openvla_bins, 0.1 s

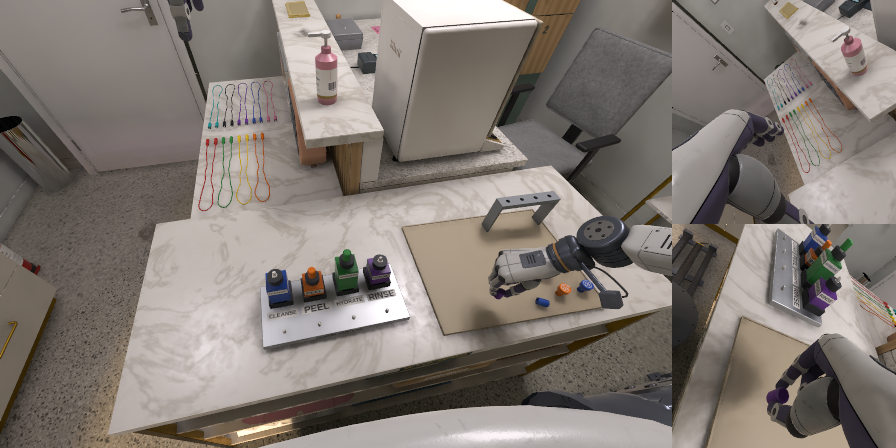R 373 154 671, 0 63 78, -99 -11 9, 4, tips 15 32 124, 16 59 126, 7 44 67, -9 40 59, -21 40 53. L -195 -279 393, 0 63 77, 21 76 -62, 96, tips 15 12 123, 21 -106 124, 4 -106 125, -13 -107 122, -28 -104 102. Base. Camera 688, 0 -63 -77

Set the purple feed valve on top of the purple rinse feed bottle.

113 121 126 128 128 128 0 128 128 128 128 128 128 128 128 128 128 128 128 128 128 128 128 128 128 128 128 128 255 128 128 128 128 128 128 128 128 128 128 128 128 128 128 128 128 128 128
